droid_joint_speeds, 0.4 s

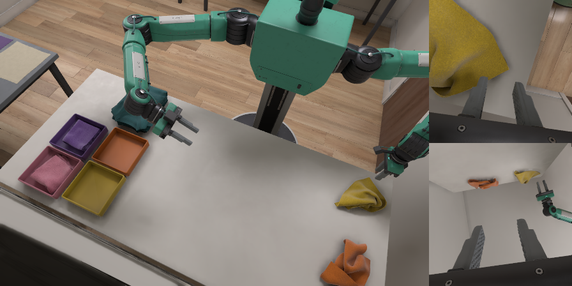R joints 88 63 -87 99 -31 61 -72, 578 -210 304, -3 90 -43, -100 -3 1, 44. L joints 73 113 -99 133 75 -62 -66, 283 519 72, 11 0 -99, -99 -2 -11, 34. Torso joints 607. Base. Camera 977 18 1049, -47 -17 -86, -40 91 4

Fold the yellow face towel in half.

[0.00, 0.00, 0.00, 0.00, 0.00, 0.00, 0.00, 0.60, 0.02, -0.07, -0.15, -0.02, -0.13, 0.09, -0.05, 0.69, 0.000, 0.000, 0.000, 0.000]
